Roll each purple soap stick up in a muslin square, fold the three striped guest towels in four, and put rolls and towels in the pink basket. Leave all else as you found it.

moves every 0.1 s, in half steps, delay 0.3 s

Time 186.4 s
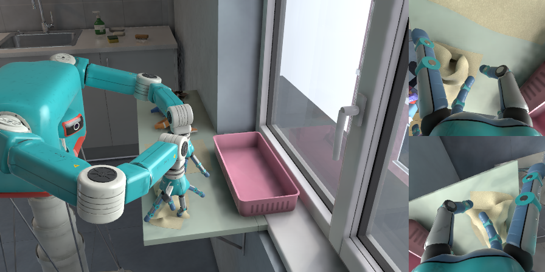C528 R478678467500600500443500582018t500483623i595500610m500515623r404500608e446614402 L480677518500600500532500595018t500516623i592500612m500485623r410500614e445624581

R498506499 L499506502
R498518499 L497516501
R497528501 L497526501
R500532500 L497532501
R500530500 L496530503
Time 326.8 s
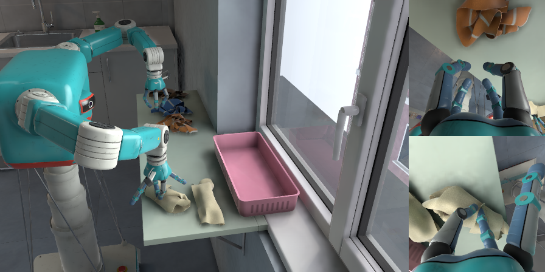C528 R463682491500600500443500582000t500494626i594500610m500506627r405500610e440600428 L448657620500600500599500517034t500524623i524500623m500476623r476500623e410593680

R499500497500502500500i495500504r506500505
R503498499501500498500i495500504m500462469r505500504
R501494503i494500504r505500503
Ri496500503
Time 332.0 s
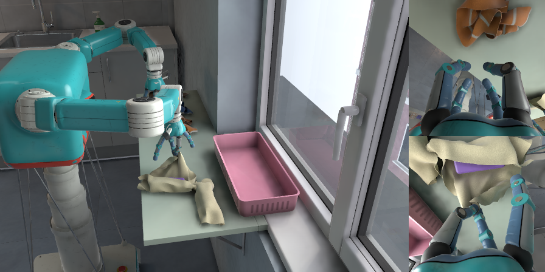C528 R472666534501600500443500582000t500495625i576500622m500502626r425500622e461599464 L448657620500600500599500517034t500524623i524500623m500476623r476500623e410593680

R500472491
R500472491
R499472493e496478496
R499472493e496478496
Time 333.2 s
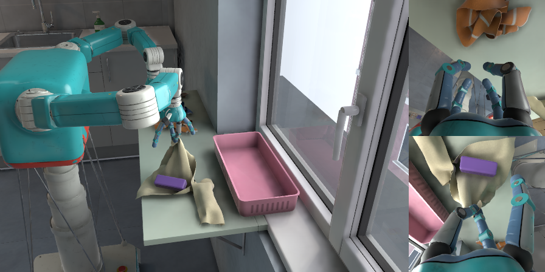C528 R473650529501600500443500582000t500495625i576500622m500502626r425500622e458590458 L448657620500600500599500517034t500524623i524500623m500476623r476500623e410593680

R498470499
R500470500
R500472500
R498478499
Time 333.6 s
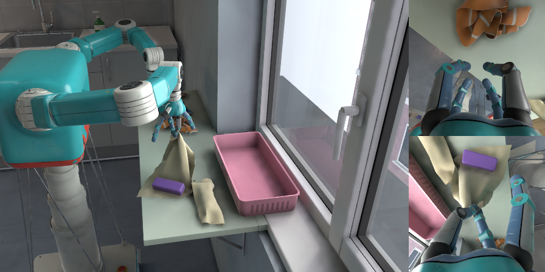C528 R473644529501600500443500582000t500495625i576500622m500502626r425500622e457587458 L448657620500600500599500517034t500524623i524500623m500476623r476500623e410593680

R498484499
hold
hold
R497496501
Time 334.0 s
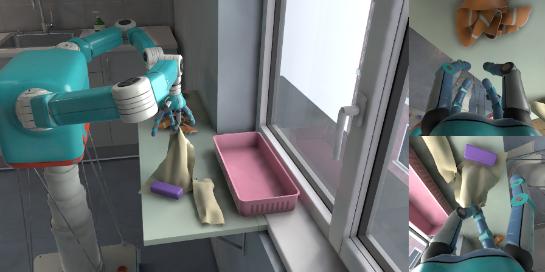C528 R474640529500600500443500582000t500495625i576500622m500502626r425500622e457585458 L448657620500600500599500517034t500524623i524500623m500476623r476500623e410593680

hold
hold
hold
hold
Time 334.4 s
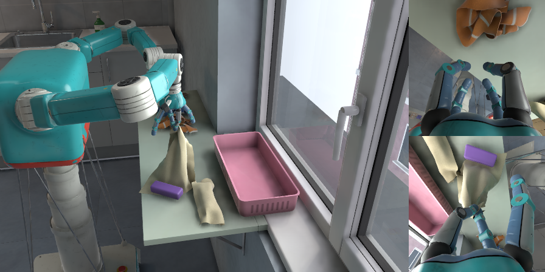C528 R474639529501600500443500582000t500495625i576500622m500502626r425500622e457585458 L448657620500600500599500517034t500524623i524500623m500476623r476500623e410593680

hold
hold
hold
hold
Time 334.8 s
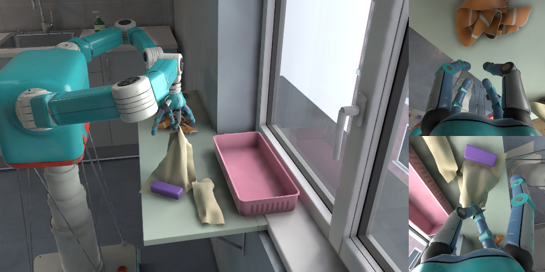C528 R473639529501600500443500582000t500495625i576500622m500502626r425500622e457585458 L448657620500600500599500517034t500524623i524500623m500476623r476500623e410593680

hold
hold
hold
hold
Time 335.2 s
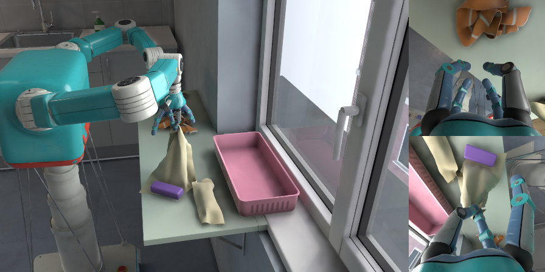C528 R473639529501600500443500582000t500495625i576500622m500502626r425500622e457585458 L448657620500600500599500517034t500524623i524500623m500476623r476500623e410593680

hold
hold
hold
Lt500501500i501500500m500499500r499500500
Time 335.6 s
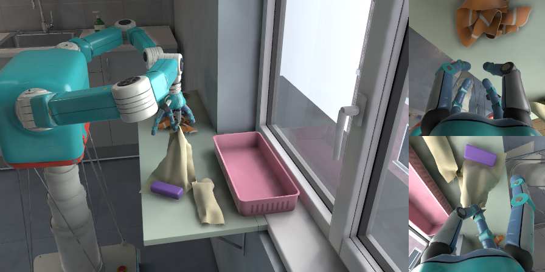C528 R473639529501600500443500582000t500495625i576500622m500502626r425500622e457585458 L448657620500600500599500517034t500524623i524500623m500476623r476500623e410593680

R498488504501502498500 L501494498496494500500t500508500i508500500m500492500r492500500
R501478507503506495500 L505490498491488500500
R501470512504510491500 L509488500487482500500
R500464513505512489500 L511486496482476500500
R501460516507512490500 L511484496482474500500
R500460518507512490500 L511486496482474500500
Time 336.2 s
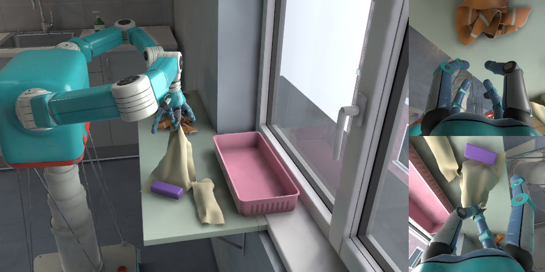C528 R474637530503600502445500584000t500495625i576500622m500502626r425500622e456583459 L449656619500600495597501523047t500531623i530500623m500470624r470500623e408593681

R499464520505514489500 L514486494480476499500
R500468522505514489500e496476513 L514486494480476499500
R501470525506512487500 L515486492480478504500
R499472529504512487500 L515484487479480505500
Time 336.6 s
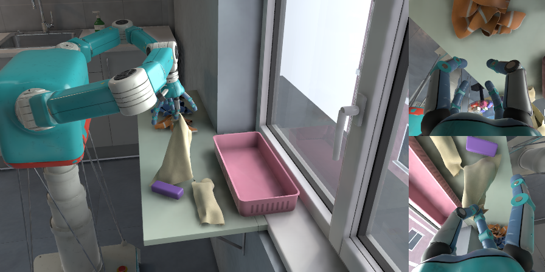C528 R475629534511599506454500589000t500495625i576500622m500502626r425500622e456579460 L452654618502598481591506541050t500532623i532500623m500468624r468500623e405594684

R500478531504514487500 L516484486479480505500
R500482536505514485500 L518486487479480505500
R499482538505512485500 L519486485477480506500
R499482538505512485500 L517486484477482506500
